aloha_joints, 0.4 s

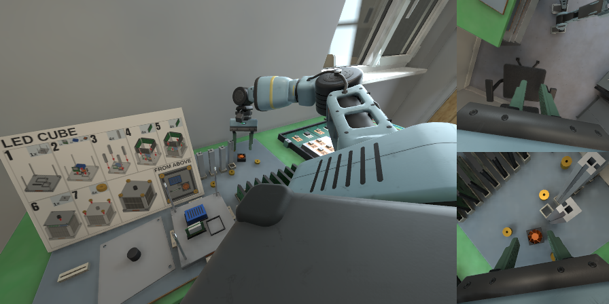R joints -18 108 30 78 123 -87 52, 433 -548 883, -20 29 -94, 84 54 -1, 56. L joints 149 78 -82 122 116 -116 126, 346 381 1084, 0 0 -100, -97 25 0, 26. Torso joints 364. Base. Head -55 38. Camera 178 -71 1278, 45 -65 -62, -82 -57 0
[2.596, 1.370, -1.435, 2.137, 2.025, -2.026, 2.198, 0.23, -0.316, 1.891, 0.525, 1.354, 2.142, -1.514, 0.899, 0.51, 0.364, 0.000, 0.000, 0.000, -0.966, 0.666]

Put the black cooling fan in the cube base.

[2.596, 1.370, -1.435, 2.137, 2.025, -2.026, 2.198, 0.23, -0.377, 1.898, 0.519, 1.351, 2.153, -1.448, 0.879, 0.51, 0.364, 0.000, 0.000, 0.000, -0.965, 0.666]
